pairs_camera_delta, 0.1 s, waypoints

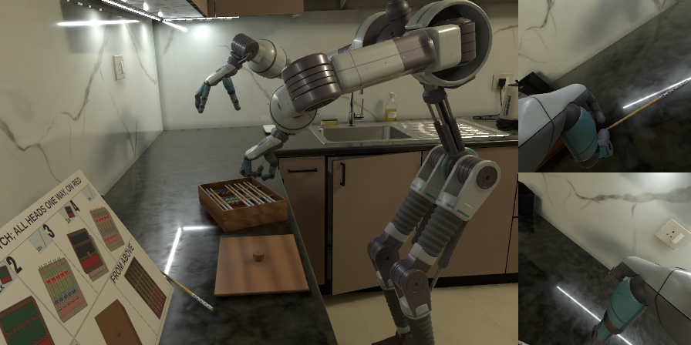R -156 -253 1686, 4 96 28, -98 9 -16, 119, tips 21 -14 152, 30 130 154, 6 130 154. L 1 33 1523, 4 96 28, 98 -10 19, 5, tips 24 -40 133, 27 -77 135, 8 -54 93. Base. Camera 1284, -4 -96 -28

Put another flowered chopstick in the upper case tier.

R: position x=+1 y=+0 z=+0 rotation rx=-0.1 ry=+0.0 rz=+0.0 index index_x=+0 index_y=+0 index_z=+0 middle middle_x=+0 middle_y=+0 middle_z=+0 | L: position x=-1 y=+14 z=+4 rotation rx=+0.0 ry=-0.8 rz=-0.1 thumb thumb_x=+0 thumb_y=+0 thumb_z=+0 index index_x=+0 index_y=+0 index_z=+0 middle middle_x=+0 middle_y=+0 middle_z=+0 | base forward=+0 left=+0 turn_left=+0.0
